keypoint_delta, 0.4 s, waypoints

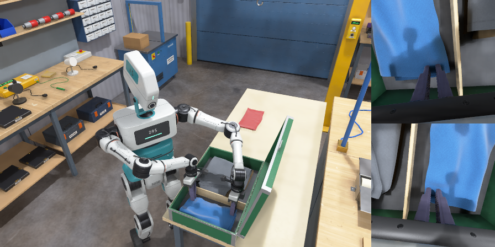R -7 1284 1084, 3 98 -18, -44 -15 -89, 12. L 209 1284 976, -9 99 -11, 44 14 89, 14. Base. Camera 1319, -2 57 82, 100 4 0

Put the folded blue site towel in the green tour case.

R505502511503501505499500497 L502502504
